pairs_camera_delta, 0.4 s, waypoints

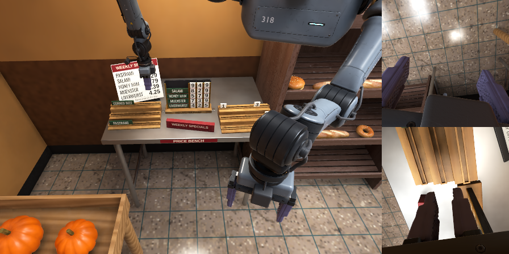R -219 -212 1197, 2 74 68, -2 -68 74, 22. L 139 171 500, 2 74 67, -94 -22 26, 94. Base. Camera 857, -2 -74 -68

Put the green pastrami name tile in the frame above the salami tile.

R: position x=-125 y=+100 z=+19 rotation rx=+0.2 ry=-0.8 rz=-0.3 | L: position x=+0 y=+0 z=+0 | base forward=+0 left=+0 turn_left=+0.0
